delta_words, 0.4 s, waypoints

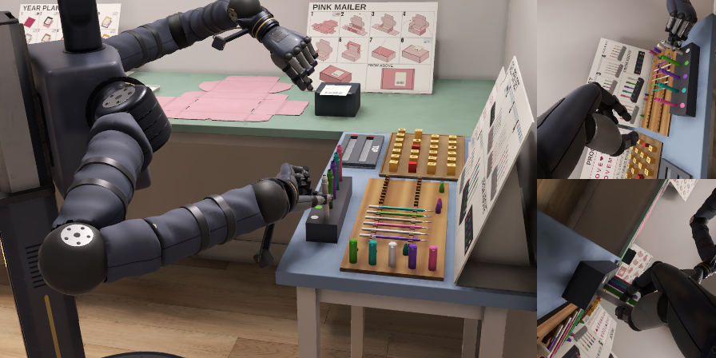R 78 528 1136, 83 27 48, -52 9 85, 0, tips 16 36 124, 17 56 125, 7 45 63, -10 43 56, -22 42 51. L 62 388 1411, 48 87 -1, -41 23 88, 9, tips 15 -30 124, 15 -63 125, 6 -44 74, -10 -40 66, -21 -39 60. Base. Camera 615, -2 39 92, 100 5 0

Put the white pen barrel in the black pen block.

R down 9 tipaway 0t500498500i500502500m500500500r500499499l500500500 L right 0t500500500i500499500m500500500r500500499l501500499 B500500500
